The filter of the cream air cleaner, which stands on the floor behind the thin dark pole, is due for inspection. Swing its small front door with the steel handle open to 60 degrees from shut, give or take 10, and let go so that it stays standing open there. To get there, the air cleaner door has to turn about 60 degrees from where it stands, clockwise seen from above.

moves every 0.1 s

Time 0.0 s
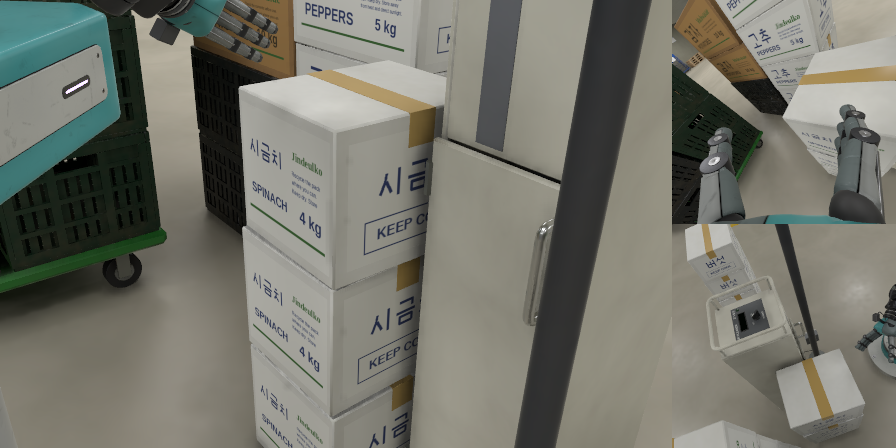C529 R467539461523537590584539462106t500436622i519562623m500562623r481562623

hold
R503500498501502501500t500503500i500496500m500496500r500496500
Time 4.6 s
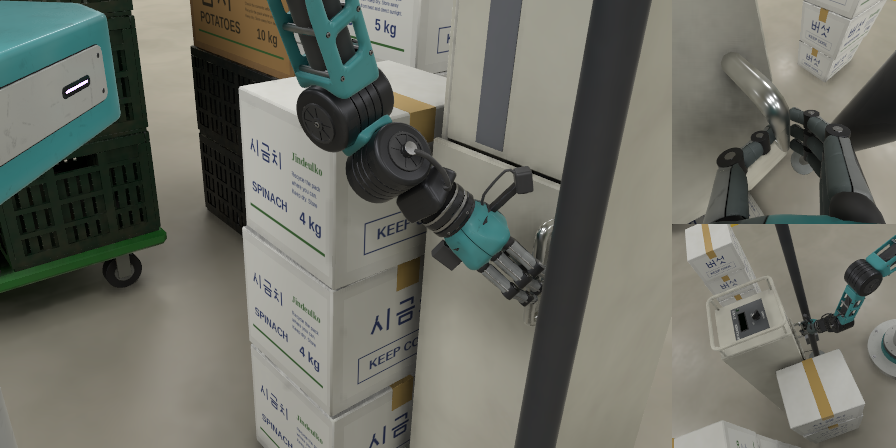C529 R562604417579560494493500400009t500487622i519511623m500511623r481511623

Rt500499500i500495500m500495500r500497500
Ri500495500m500495500r500500499
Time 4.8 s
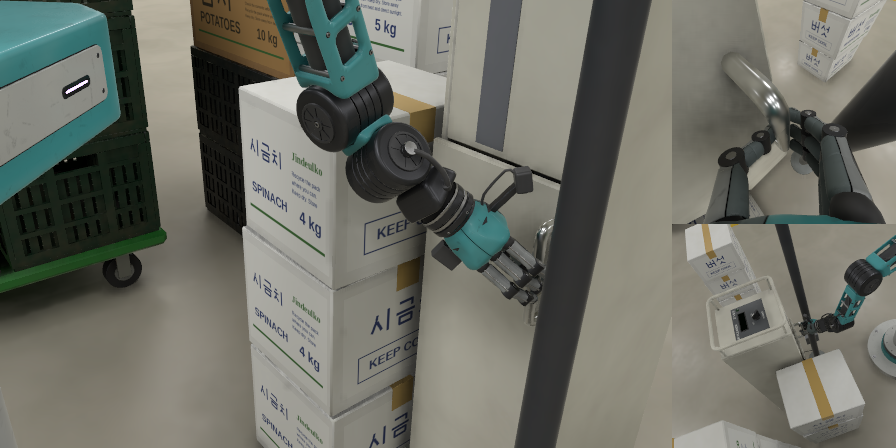C529 R562604417579560494493499400007t500487622i519508623m500509624r481511624

Ri500495500m500499500
Rt500504498i500499499m500499499r500498499
Rt500509497i500498499m500496498r500495499
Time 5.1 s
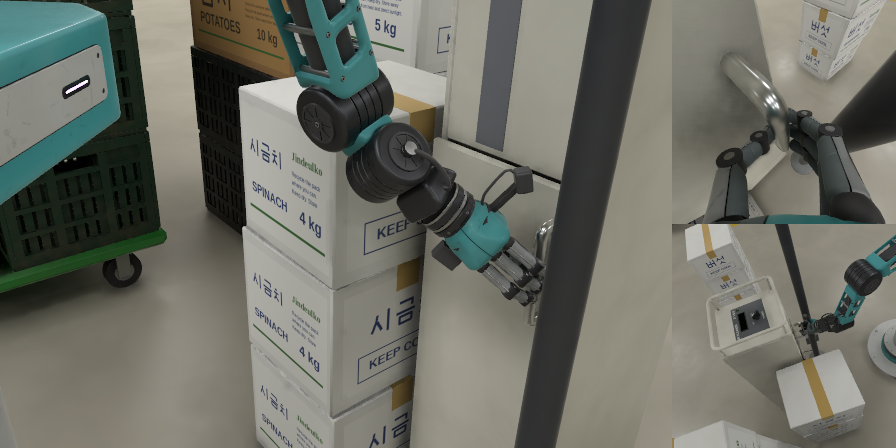C529 R562604417579560494493499400006t500487622i519505623m500508623r481511623

Rt500513495i500497498m500493497r500492498
R498500499t500513495i500496498
R495500498m500493497r500492497
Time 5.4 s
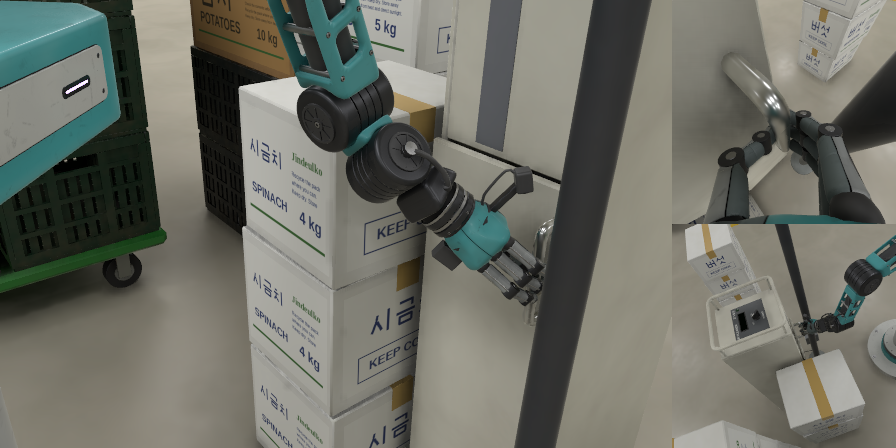C529 R562604417579560494493499400004t500489621i519503622m500508623r481510623

R490500495500500501500
R485500493
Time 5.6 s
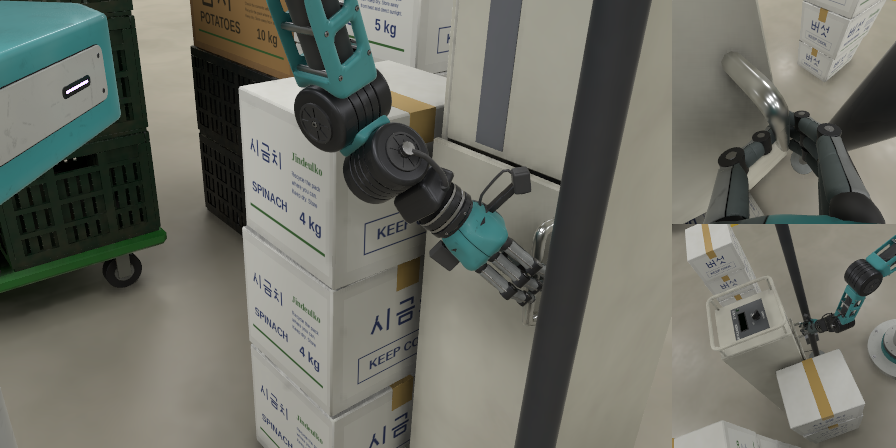C529 R560604416579561494493500400005t500488622i519501621m500507623r481510623

R477500491500499502500
R472500491500498502500
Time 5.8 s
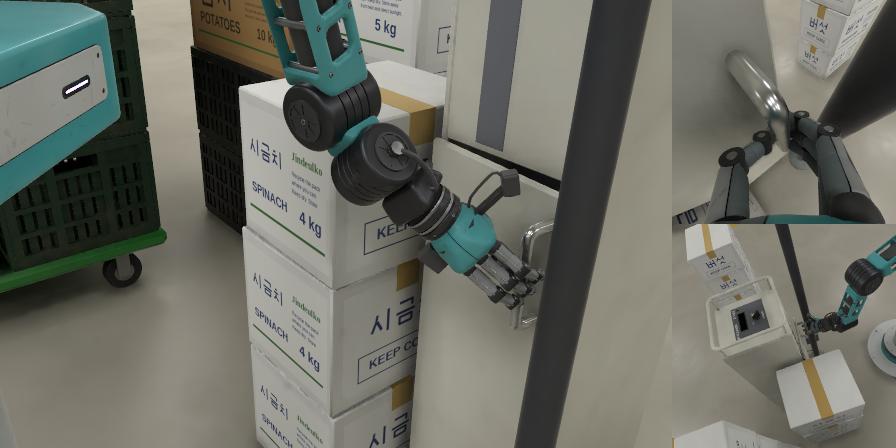C529 R556604414579562495494499400004t500489622i519501621m500507623r481510623

R468500492500498503500
R464499493501498504500
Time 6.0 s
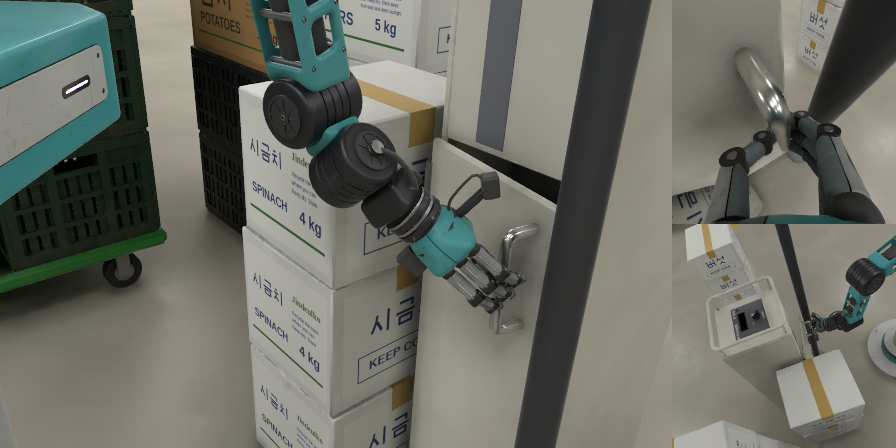C529 R549604412577563496495499400003t500489622i519501621m500507623r481510623

R461499496501497504500
R460499499500496504500
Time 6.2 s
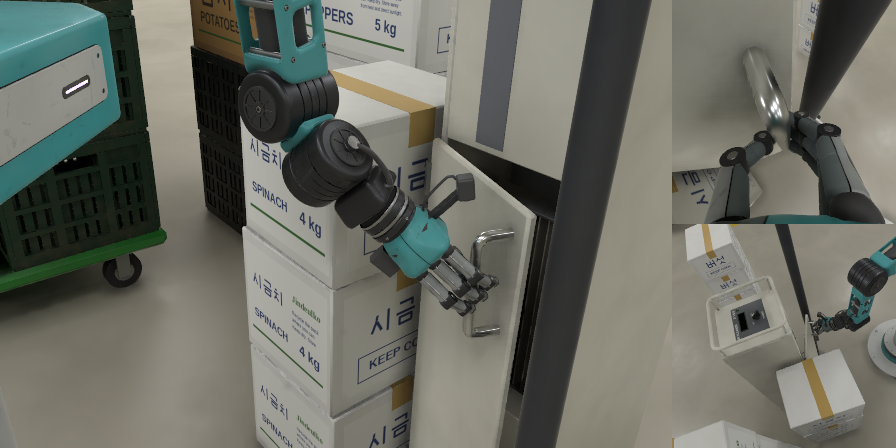C529 R541604411575566498497500400002t500490621i519501621m500507623r481510623

R461499502500495504500
R462499505500495505500r500491497
